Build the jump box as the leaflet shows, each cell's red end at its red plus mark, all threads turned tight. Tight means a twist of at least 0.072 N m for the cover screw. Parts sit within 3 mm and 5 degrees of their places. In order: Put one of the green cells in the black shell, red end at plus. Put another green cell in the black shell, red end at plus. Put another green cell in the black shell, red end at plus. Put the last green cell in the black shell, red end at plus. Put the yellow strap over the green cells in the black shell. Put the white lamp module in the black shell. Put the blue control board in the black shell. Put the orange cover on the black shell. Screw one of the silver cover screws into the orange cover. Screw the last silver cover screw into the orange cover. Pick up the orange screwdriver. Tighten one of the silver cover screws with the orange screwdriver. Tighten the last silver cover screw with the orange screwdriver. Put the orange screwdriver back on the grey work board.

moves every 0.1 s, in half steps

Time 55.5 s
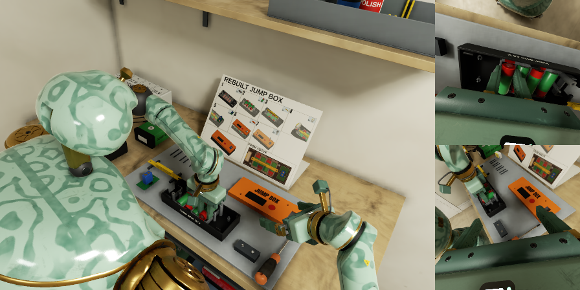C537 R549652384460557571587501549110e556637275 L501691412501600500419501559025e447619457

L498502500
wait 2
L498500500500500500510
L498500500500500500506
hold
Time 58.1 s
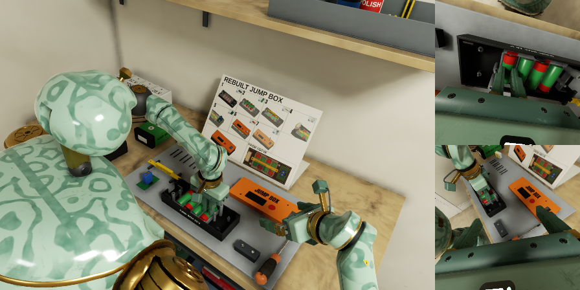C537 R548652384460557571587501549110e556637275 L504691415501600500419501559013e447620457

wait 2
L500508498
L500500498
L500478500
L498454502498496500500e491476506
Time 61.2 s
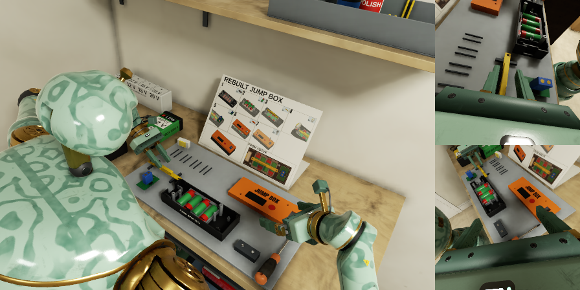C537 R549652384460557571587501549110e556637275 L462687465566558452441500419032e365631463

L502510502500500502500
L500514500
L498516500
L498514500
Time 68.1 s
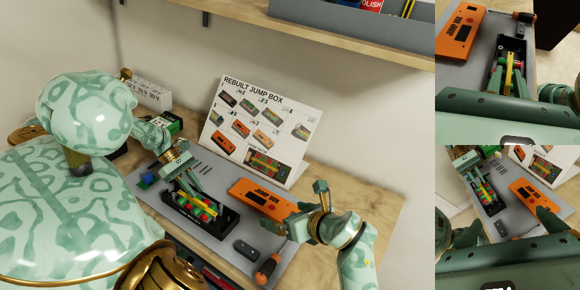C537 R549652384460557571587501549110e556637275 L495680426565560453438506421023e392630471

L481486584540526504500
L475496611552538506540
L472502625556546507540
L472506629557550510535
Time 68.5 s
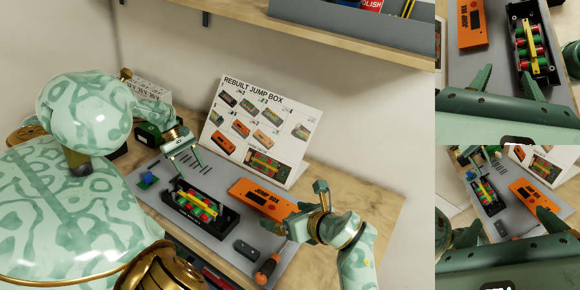C537 R549652384460557571587501549110e556637275 L489679451549579463418528450066e390625471

L471506631554552513500
L471504633550554516500e538474504
L471504633547556520500
L469504632544558523500
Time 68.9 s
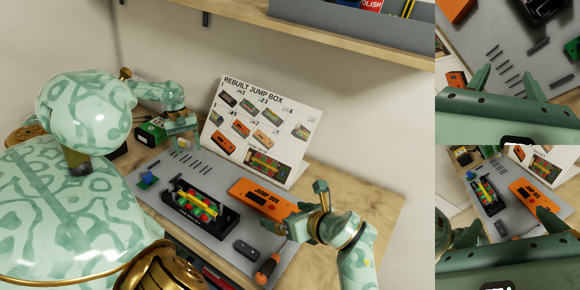C537 R549652384460558571587500549110e556637275 L483680476529593477404528492066e397620472

L469508632540560524500
L470510627536558526500
L475516603528548524500
L482520576519536518500
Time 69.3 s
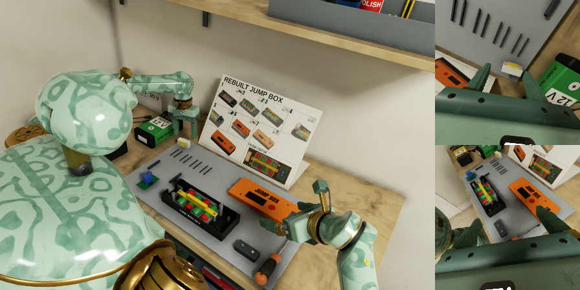C537 R549652384460558571587501549110e556637275 L476683503504600495408506540066e410620472

L492522541510520510500
L497520516505506505500
L499512504
L500506500
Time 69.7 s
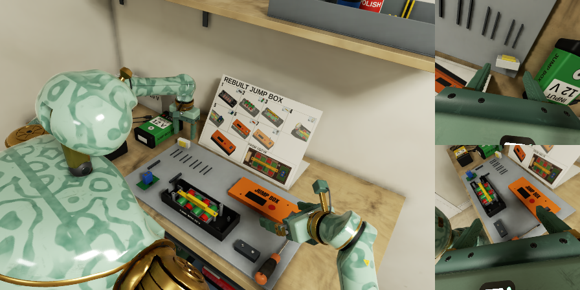C537 R549652384460558571587501549110e556637275 L475686507500600498411501545066e414622471

L498502500502500500500
L498500500
hold
hold
L501500496
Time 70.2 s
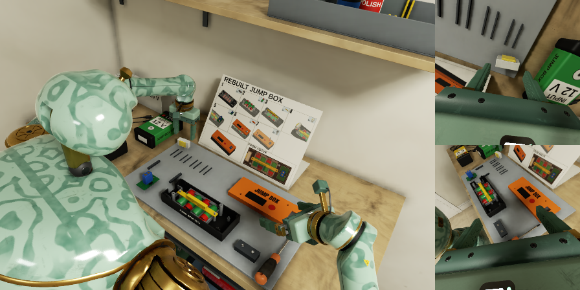C537 R549652384460557571587501549110e556637275 L475687507500600499411501545066e414622471

L499500494502498498500
L497502493
L497506495502498498500
L501516496
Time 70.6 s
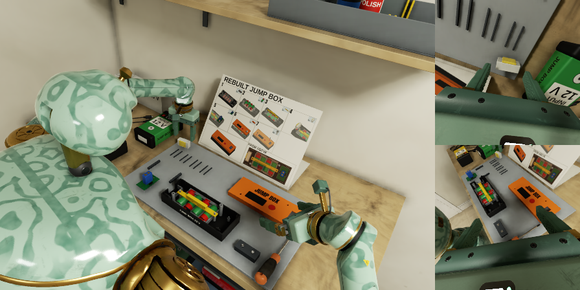C537 R549652384460557571587501549110e556637275 L475688506501600500410501544066e412623471

L500522498
L500522500
L500516500
L498510500
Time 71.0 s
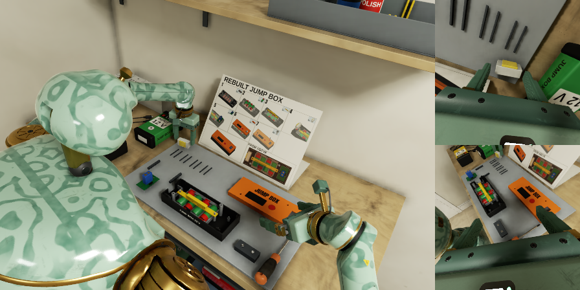C537 R549652384460557571587501549110e556637275 L475692506501600500410501544066e413625471

L498504500
hold
L500498500500500500475
hold
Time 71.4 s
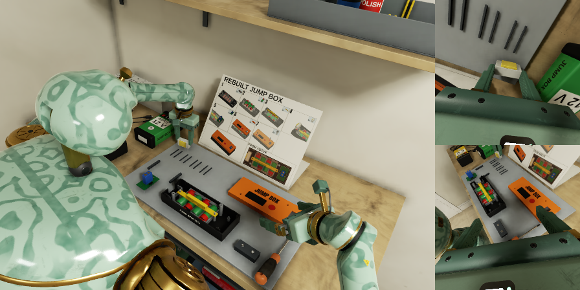C537 R549652384460557571587501549110e556637275 L475693506501600500410501544049e413625471

hold
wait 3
L498494498
L498486498
L498468500
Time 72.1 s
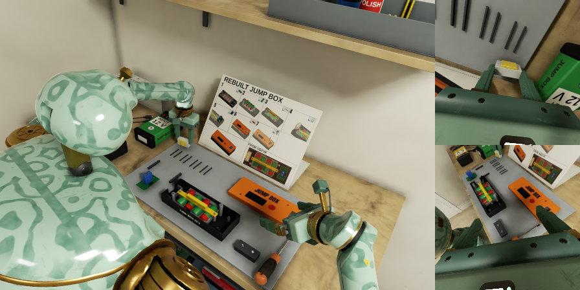C537 R549652384460557571587501549110e556637275 L475691506501600500410501544049e412625471

L499452496500504500500
L499444475500518500500
L498448449500536500500
L499462416500558500500e467474503
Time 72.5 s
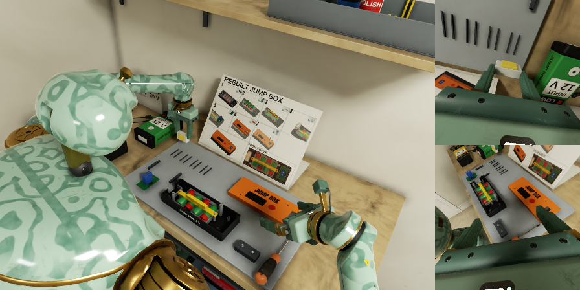C537 R549652384460557571587501549110e556637275 L475679498502600501421501561049e408620472

L498480391498580502500e467488503
L497492377498590502500e477500501
L498500371498592502500
L496500371498594502500
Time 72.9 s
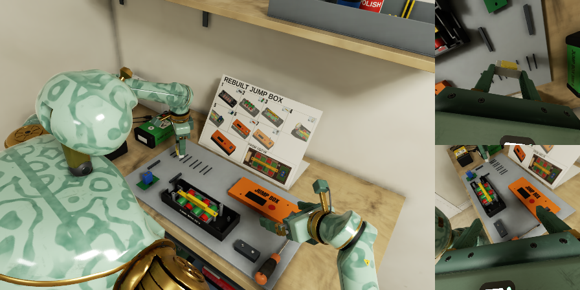C537 R549652384460557571587501549110e556637275 L475678471501600501476500597049e402618472

L496502371498594502500
L498508371498592502500
L497514377498590502500
L498510400498574502500
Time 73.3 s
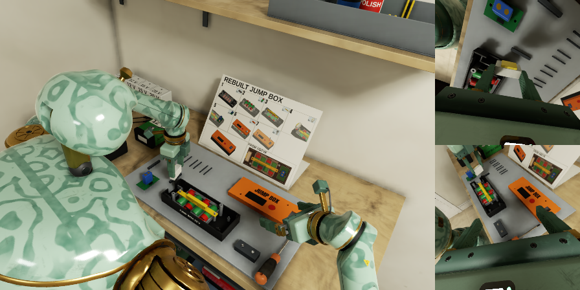C537 R549652384460557571587501549110e556637275 L475680445501600500542500591049e407621472

L499506426498554502500
L499504457498530500500
L499502484498512500500
hold
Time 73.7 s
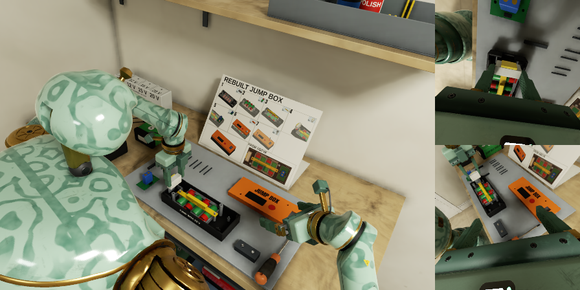C537 R549652384460557571587501549110e556637275 L475680437500600499559501581049e411622471

hold
hold
L498500498
L498500498502500500500
L498504498
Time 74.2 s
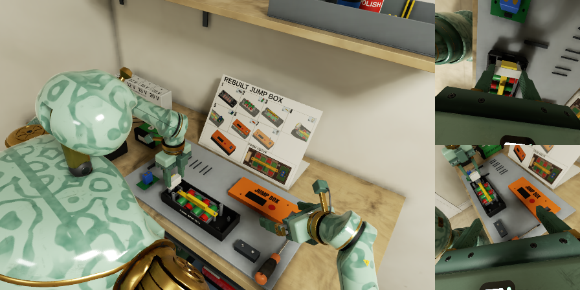C537 R549652384460558571587501549110e556637275 L475680437500600500559500581049e411622471

L498508498502498500500
L498512500
L498514500
L500512500
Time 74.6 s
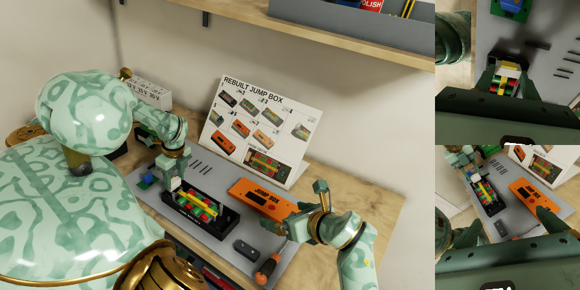C537 R549652384460558571587501549110e556637275 L474683437500600500558500581049e411624471

L500508500
L500504498
hold
L498500500
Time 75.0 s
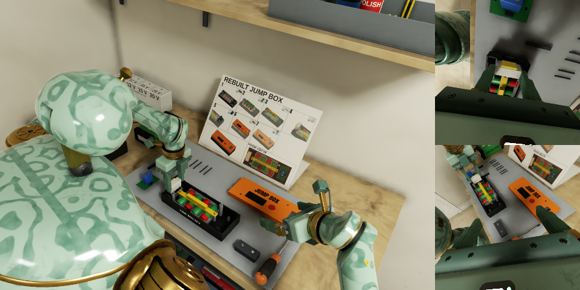C537 R549652384460557571587501549110e556637275 L475684437500600500558500581049e412625471

hold
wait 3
L500498500500502500500
L500502500
L500506500
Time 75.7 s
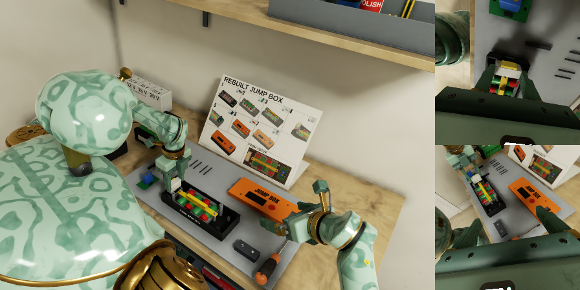C537 R549652384460557571587501549110e556637275 L475685437500600500559500581049e412625471

L500508500
L500508500
L498510500
L498510500
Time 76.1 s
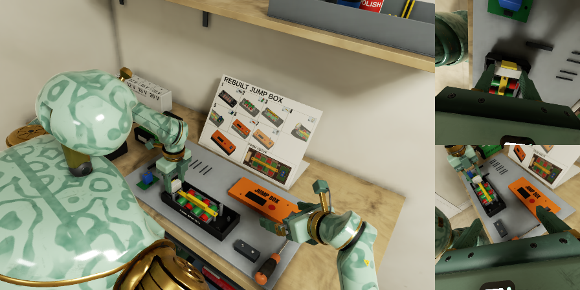C537 R549652384460557571587501549110e556637275 L475687437500600500559500581049e412626471

L498508498
L500500500
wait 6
L498498500
hold
L498498498
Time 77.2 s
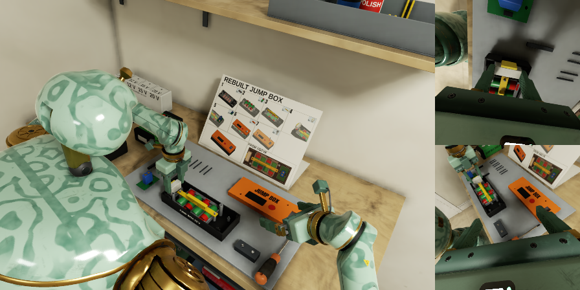C537 R549652384460557571587501549110e556637275 L474687437500600500559500581049e411627471

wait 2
L500500500
L500502500
L498504500
L498506500
L500500500
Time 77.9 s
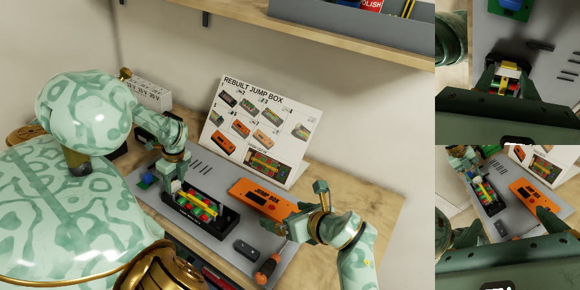C537 R549652384460557571587501549110e556637275 L475687437500600500559500581049e411627471

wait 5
L498498500
hold
L498498498
L498498498
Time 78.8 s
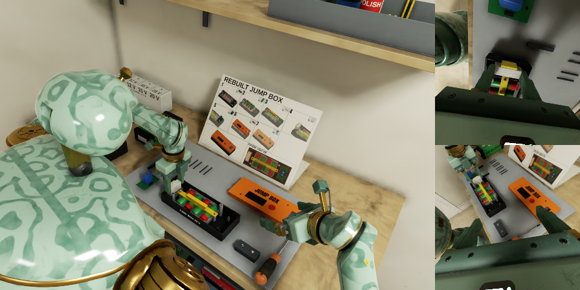C537 R549652384460557571587501549110e556637275 L474687437500600500559500581049e411627471

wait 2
L498502500
L498504500
L498504500
L498498500
hold
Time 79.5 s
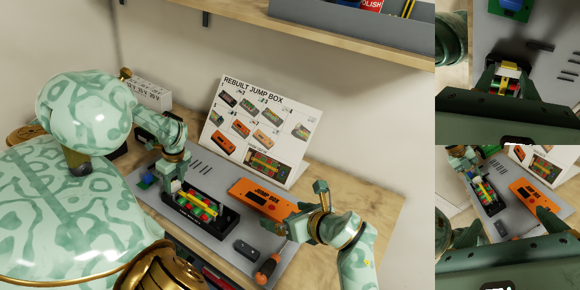C537 R549652384460557571587501549110e556637275 L474687437500600500559500581049e411627471

hold
L500500498
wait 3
L500498500
L500496500
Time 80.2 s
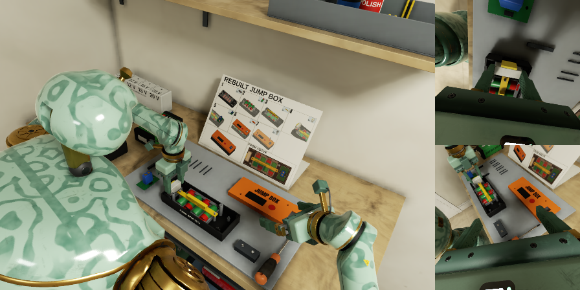C537 R549652384460557571587501549110e556637275 L474687437500600500559500581049e411627471

hold
hold
L500502500
L500504500
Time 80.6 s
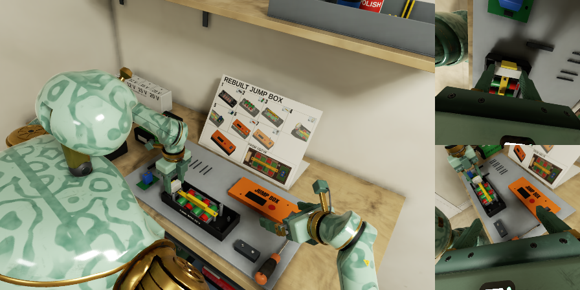C537 R549652384460557571587501549110e556637275 L475687437500600500559500581049e412627471

L498504500
L498506500
L500500500
hold
hold
L498500500
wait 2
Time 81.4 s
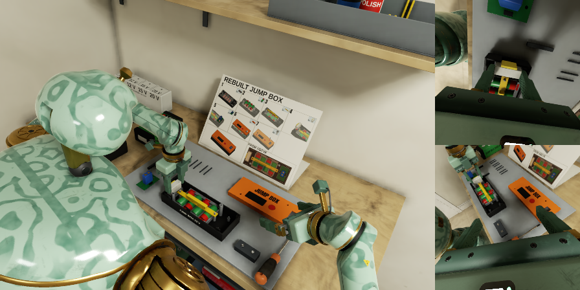C537 R549652384460557571587501549110e556637275 L475687437500600500559500581049e411627471

hold
L498502500
hold
L498504500
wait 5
L500504500
L500502500
L498502498
hold
L496502499
hold
L498504502
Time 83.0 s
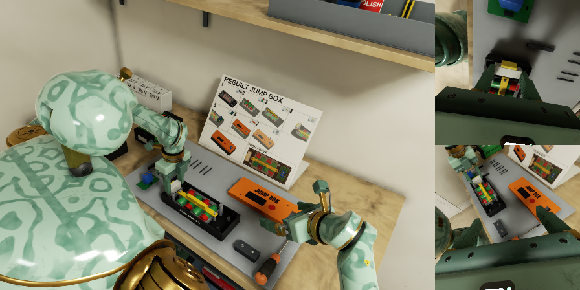C537 R549652384460557571587501549110e556637275 L474688437500600500559500581049e411627471

hold
hold
L500502500
hold
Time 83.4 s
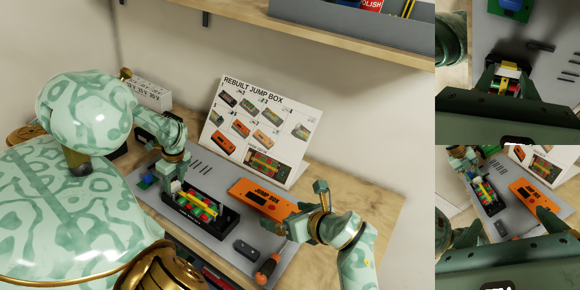C537 R549652384460557571587501549110e556637275 L474688437500600500559500581049e411627471

L500502500500502500500
L500502500
L500502500502500500500
L498502500
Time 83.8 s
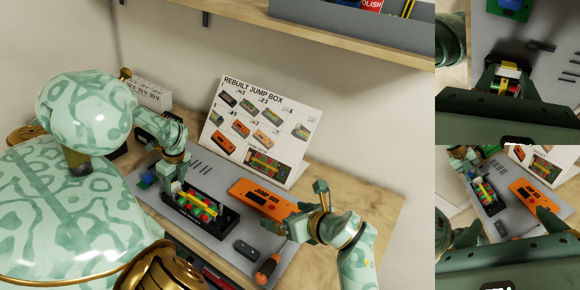C537 R549652384460557571587501549110e556637275 L474689437500600501560500580049e412628471

L498502500
L498504500
L500504500
L500504500
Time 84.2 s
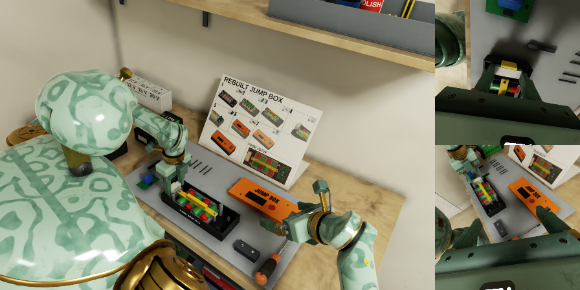C537 R549652384460557571587501549110e556637275 L474690437500600501560500580049e412628471

hold
L498502500
L498504500
hold
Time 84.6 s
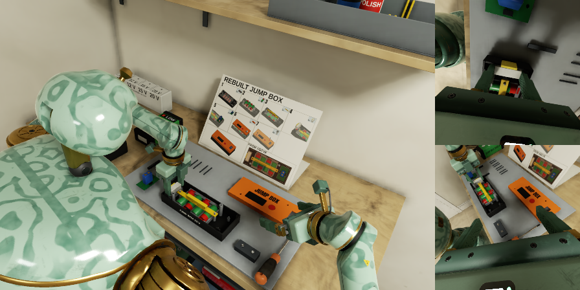C537 R549652384460557571587501549110e556637275 L474691437500600501560500580049e411629471

L500502500
L500502500502500500500
L498504500
hold
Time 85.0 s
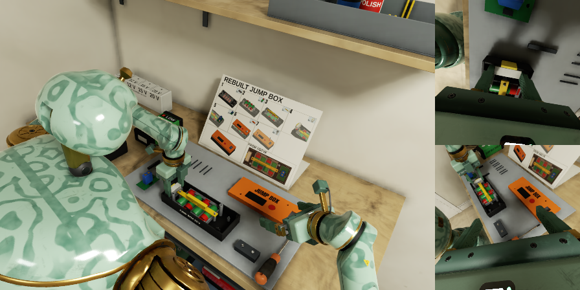C537 R549652384460557571587501549110e556637275 L474691437499600502560499580049e412629471

L498502500
L500502500
L500504500
L500506500
hold
L498504500
L498502500500500500500
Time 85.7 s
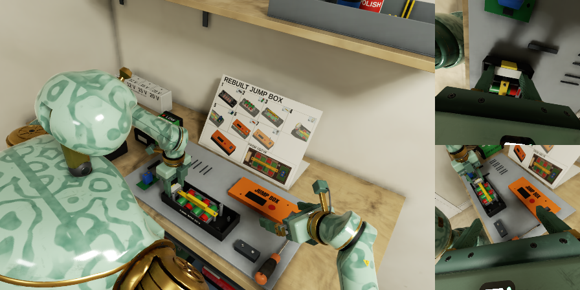C537 R549652384460557571587501549110e556637275 L474692437499600501560500580049e412629471

L498502500500500502500
hold
L498500500500500500500
hold
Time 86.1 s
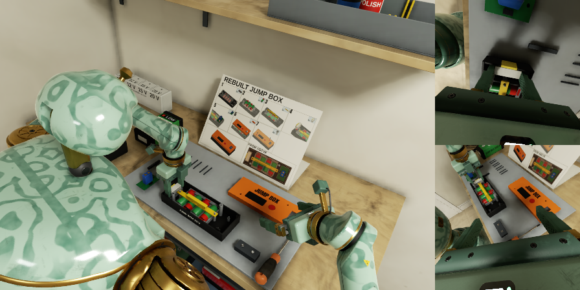C537 R549652384460557571587501549110e556637275 L474692437499600501560500580049e412629471

hold
hold
hold
R491502504 L500500500500500500510
R477504514500498500500 L500498500500500500505
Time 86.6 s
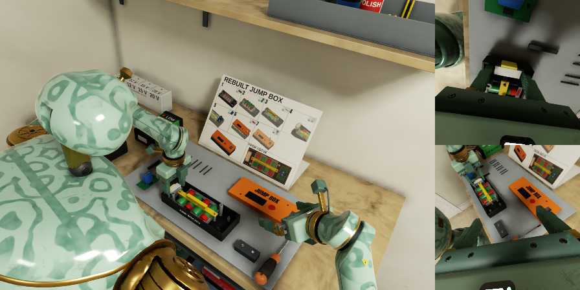C537 R547653385460558571587501549110e556637276 L474692437499600501560500580059e412629471

R451510531500494500500 L500492500
R427516548500490500460 L498480500
R408518561500490500460 L498454500
R397520565500488498460 L498428502
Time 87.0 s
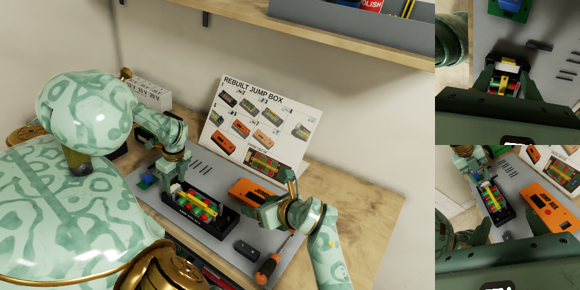C537 R530657396455558568584501555056e558646287 L474684437499600501560500580054e412626471

R395522566500488498480 L497412504500506500500
R395522566500488500500 L494406509498514498500
R395522566500488500500 L483404521496536489500
R394522568500488500500 L474406536493558482500
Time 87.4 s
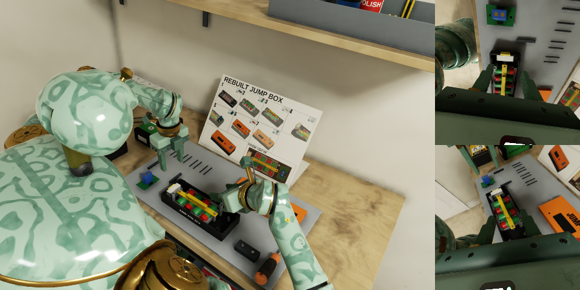C537 R507662411449558563578501563050e558655310 L472663440506600498575497567054e406614472

R394522568502488500500 L466422546495574476500
R395522566502488500500 L463444550497584473500
R397524567500490500500 L463470550500586469500
R396524569500490500500 L463488552505584466500
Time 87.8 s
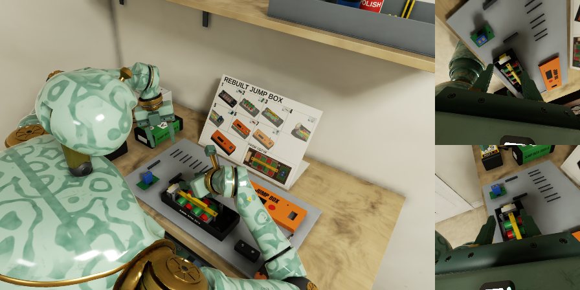C537 R484667426443558558572501570050e551662333 L464652452524596489597477511054e385618471

R396522569502488500500 L463498554509584465500
R397524567502488500500 L463498554514582462500
R397528567502488500500 L463498552519580459500
R399532565502490500500 L461498551523580458500
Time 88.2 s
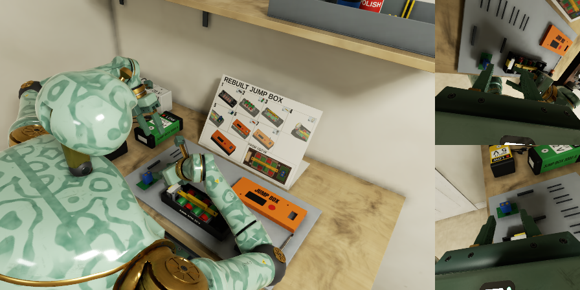C537 R461673442438558553565500576050e537664354 L455652464542588480574454451054e366625464

R411532557500490500500 L461496551527578457500
R429528547500492500500 L466496548527570457500
R459516528502496500500 L475496534521550468500
R486506509 L486498520516528481500
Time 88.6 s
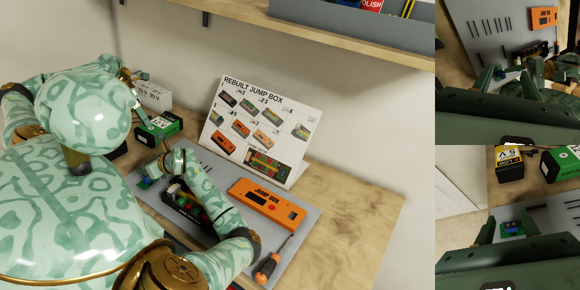C537 R447678450435558550561500579050e524664365 L448651473555579474531452418054e355623458

R500502502 L491498513513518486500
L492498511509518486500
R498502502 L489500512509518487500
L489498514509516487500
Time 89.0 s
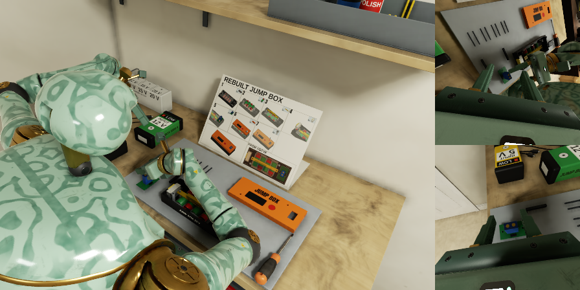C537 R447678450435557550561500579050e524665365 L446651476559576472515456411054e353622456

R498500500 L491498513509516487500
Re500500500 L494498509511518488500e498516498
L494498509510516490500e506542501
L492502511508512491500e506556499
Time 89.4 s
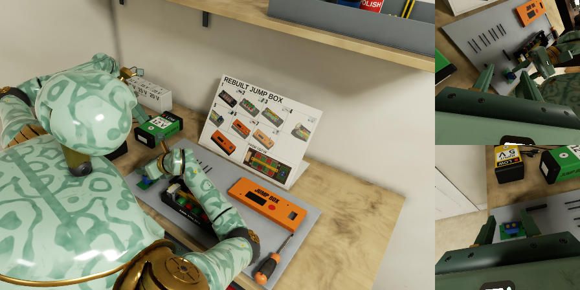C537 R447678450435557550561500579050e523665365 L445651478562573470500462407054e352626455

L492500511506508489500e505558495
L492498509508508489500e511556496
L492498509508510491500e515554497
L492500509508510491500e517550497
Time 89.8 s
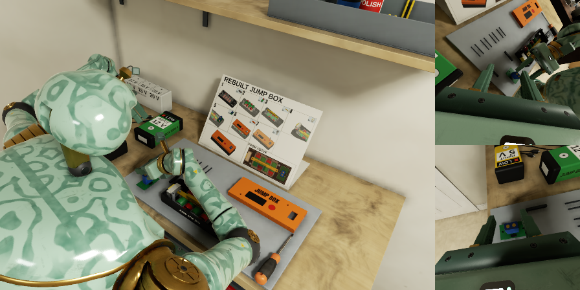C537 R447678450435557550561500579050e523664365 L443651481565570470491468406054e355638455

R500500500 L494500509508510491500e519546498
L494498509508510491500e524544501
L494498509508512491500e527542499
L494500509508512491500e527538499
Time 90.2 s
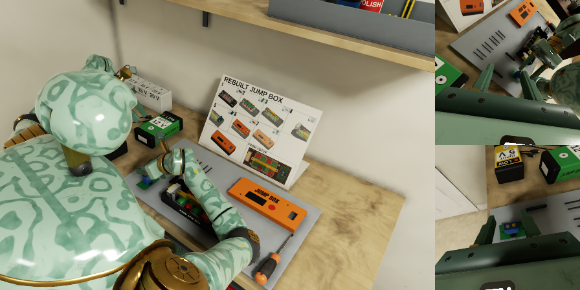C537 R447678451435557550561500579050e523665365 L441651483567567469481474405054e360648454

L494498509508512489500e529538500
L486500520519520479500e556564497
L477504532529532469500e587580495
L482506529526528473500e574556499
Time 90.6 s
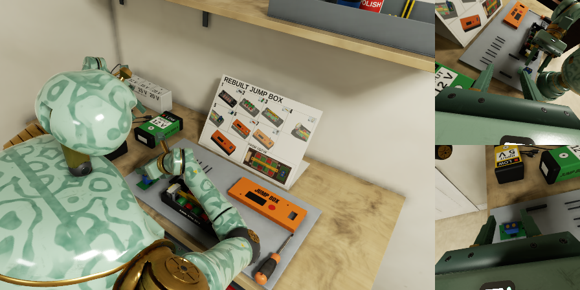C537 R447678451435557550561500579050e523664365 L437652488573559466462494408054e372661454

L492504517515514485500e539522500
L497500505507506495500e514506501
L498498500502502498500
hold
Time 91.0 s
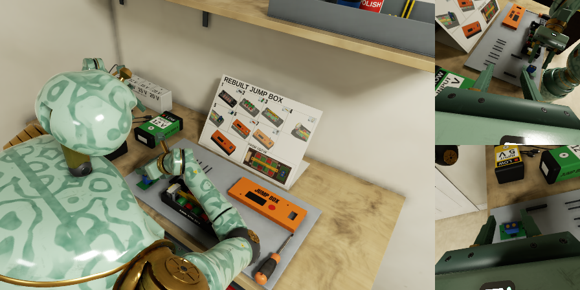C537 R447678450435557550561500579050e523665365 L437652489574558466458500409054e377665454

hold
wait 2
L500498498
L498496498
hold
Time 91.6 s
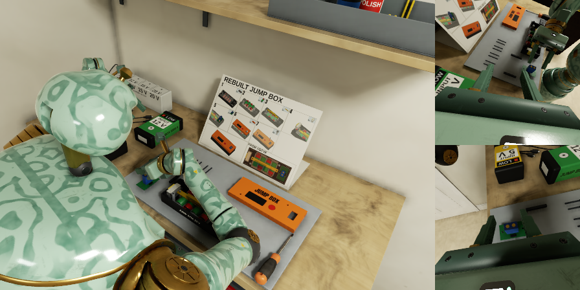C537 R447678451435557550561500579050e523665365 L436652489574558466458500409054e377664454

hold
hold
R500502500500498500500
R502506498
R502516498
